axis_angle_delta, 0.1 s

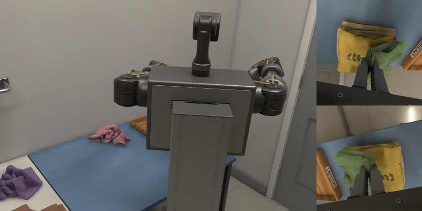R 557 -121 934, 22 15 -96, -70 -67 -26, 7. L 487 -48 933, 40 -5 -92, 67 70 26, 8. Base. Camera -991 93 1755, 91 4 -41, 7 -100 4

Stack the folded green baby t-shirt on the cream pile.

right position: -1.0 -0.9 -2.0; rotation: 0.70 -0.72 0.05 4.6; gripper: 0.5
left position: -1.0 -0.9 -1.9; rotation: 0.70 -0.70 0.15 4.7; gripper: 0.8
base: 0.0 0.0 0.0
